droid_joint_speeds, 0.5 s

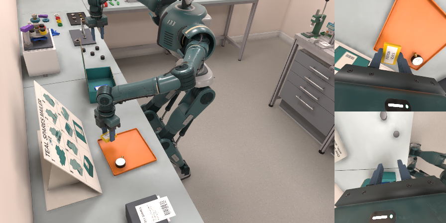R joints 111 57 -105 109 -79 89 -52, 433 -257 182, 0 0 -100, -97 -23 0, 40. L joints 98 57 -113 75 -82 76 -139, 516 423 66, -1 0 -100, -43 90 1, 40. Torso joints 356. Base. Camera 641 1271 915, -32 -70 -64, -93 35 8

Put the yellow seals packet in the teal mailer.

[0.00, 0.00, 0.00, 0.00, 0.00, 0.00, 0.00, 0.64, 0.21, -0.08, -0.02, 0.62, -0.03, 0.09, 1.22, 0.71, 0.000, 0.000, 0.000, 0.000]
